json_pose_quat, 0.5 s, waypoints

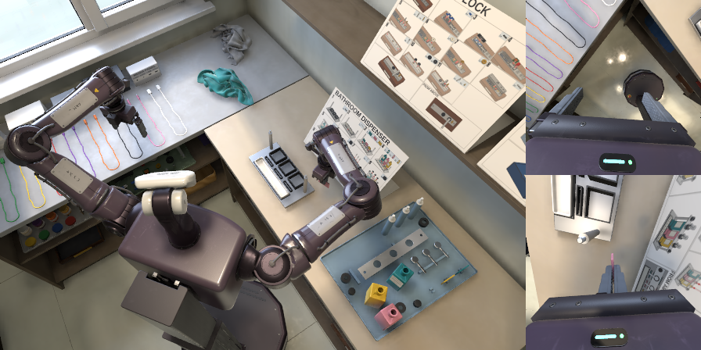R 560 -245 906, 0 0 -100, 93 -36 0, 3. L 399 443 1152, 0 0 -100, 0 -100 0, 110. Base. Camera -190 -356 2190, 46 23 -86, 35 -93 -6
{"right": {"position": [0.560, -0.245, 0.906], "rotation": [0.002, 0.824, 0.567, 0.000], "gripper": 0.003}, "left": {"position": [0.399, 0.443, 1.152], "rotation": [0.000, 1.000, 0.000, -0.001], "gripper": 0.110}, "base": [0.000, 0.000, 0.000]}

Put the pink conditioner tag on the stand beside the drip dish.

{"right": {"position": [0.606, -0.108, 0.899], "rotation": [-0.001, 0.896, 0.445, 0.001], "gripper": 0.000}, "left": {"position": [0.399, 0.444, 1.152], "rotation": [0.001, 1.000, 0.000, -0.001]}}
